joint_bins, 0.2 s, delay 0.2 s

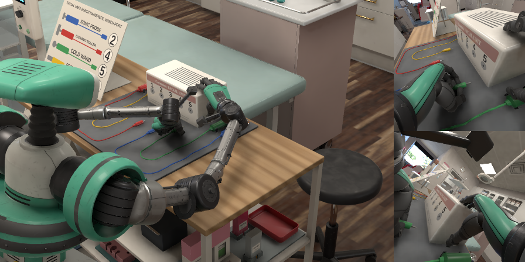R joints 70 9 -30 52 101 -45 -68, 741 22 96, 39 64 -66, 33 57 75, 96, tips 15 -12 123, 21 107 124, 4 107 125, -13 106 122, -28 104 102. L joints 85 14 -77 79 27 -108 141, 645 66 14, 46 -9 -88, -20 -98 -1, 2, tips 18 -34 106, 19 -57 108, 6 -45 62, -10 -43 56, -22 -42 51. Torso joints 180. Base. Camera -636 -996 1037, 68 52 -52, 60 -80 -2

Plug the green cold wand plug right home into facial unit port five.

128 128 128 128 128 128 128 237 128 128 128 128 129 128 128 128 128 128 128 128 128 128 128 133 125 131 120 129 128 123 0 128 128 128 128 128 128 128 128 128 128 128 128 128 128 128 128 128 128 128
